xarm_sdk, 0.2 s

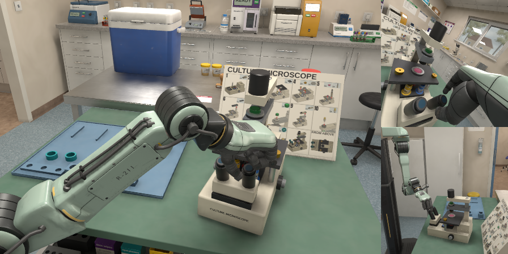R 317 -513 185, 22 -22 -95, 37 -88 29, 23, tips 19 26 148, 20 86 150, 8 52 85, -13 48 78. Camera -233 -367 561, 89 -2 -45, -1 -100 3
arm.set_servo_cartesian([316.7, -512.6, 185.3, 162.8, -6.5, 25.1])
arm.set_gripper_position(172)
arm.move_thumb(19.5, 26.4, 148.4)
arm.move_index(19.6, 86.0, 150.4)
arm.move_middle(8.4, 51.7, 85.3)
arm.move_ring(-13.4, 48.4, 77.8)

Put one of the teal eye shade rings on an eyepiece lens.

arm.set_servo_cartesian([311.7, -494.9, 214.1, 163.2, -6.3, 26.5])
arm.set_gripper_position(207)
arm.move_thumb(19.5, 22.4, 148.4)
arm.move_index(19.6, 90.0, 149.4)
arm.move_middle(8.4, 51.4, 88.1)
arm.move_ring(-13.4, 48.1, 79.3)
